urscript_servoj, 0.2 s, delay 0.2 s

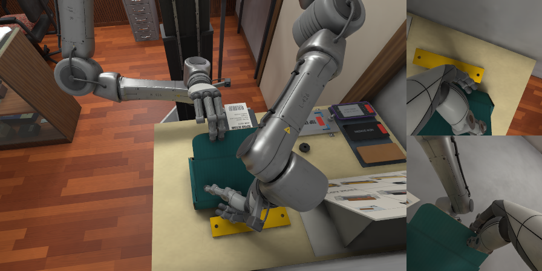R joints 29 26 -78 102 -69 -87 99, 566 -41 1031, 90 -7 -43, 43 -3 90, 1, tips 17 44 134, 26 61 136, 7 61 136, -11 44 71. L joints 64 13 -63 51 87 -73 91, 675 -66 901, -51 -70 -50, -39 -33 86, 70, tips 12 -8 134, 26 -94 135, 7 -94 135, -11 -44 71. Torso joints 850. Base. Camera 810 -116 1423, -54 10 -84, 22 98 -2
servoj([0.5106, 0.4560, -1.3529, 1.7790, -1.2006, -1.5229, 1.7262]) # right
rq_move(252) # right
set_thumb([0.017, 0.044, 0.134]) # right
set_index([0.026, 0.061, 0.136]) # right
set_middle([0.007, 0.061, 0.136]) # right
set_ring([-0.011, 0.044, 0.071]) # right
servoj([1.1200, 0.2290, -1.1043, 0.8961, 1.5099, -1.2738, 1.5900]) # left
rq_move(84) # left
set_thumb([0.012, -0.008, 0.134]) # left
set_index([0.026, -0.094, 0.135]) # left
set_middle([0.007, -0.094, 0.135]) # left
set_ring([-0.011, -0.044, 0.071]) # left
set_torso([0.850])
set_base([0.000, 0.000, 0.0000])

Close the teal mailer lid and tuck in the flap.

servoj([0.5347, 0.4389, -1.3996, 1.5840, -1.4211, -1.5857, 1.9141]) # right
rq_move(254) # right
set_thumb([0.021, 0.077, 0.117]) # right
set_index([0.022, 0.042, 0.128]) # right
set_middle([0.005, 0.044, 0.127]) # right
set_ring([-0.011, 0.044, 0.066]) # right
servoj([1.1211, 0.2267, -1.1045, 0.8917, 1.5116, -1.2767, 1.5898]) # left
rq_move(83) # left
set_base([0.000, 0.000, -0.0001])
